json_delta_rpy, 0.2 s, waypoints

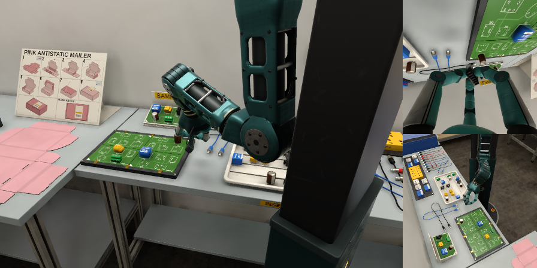R 338 -111 112, 53 -40 -74, 84 19 50, 11, tips 0 -12 151, 14 8 152, -11 7 150. Base. Camera -211 431 534, 60 -64 -49, -73 -68 -1

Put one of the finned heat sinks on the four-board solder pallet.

{"arm": {"position": {"x": 21.2, "y": 16.6, "z": 0.2}, "rotation": {"roll": -2.1, "pitch": 8.7, "yaw": 17.9}, "grip": 0.00, "thumb": {"thumb_x": 1.0, "thumb_y": 4.9, "thumb_z": -2.1}, "index": {"index_x": -14.9, "index_y": -10.9, "index_z": -9.8}, "middle": {"middle_x": 6.1, "middle_y": 1.9, "middle_z": -1.8}}, "base": {"forward": -0.1, "left": 0.1, "turn_left": 0.0}}
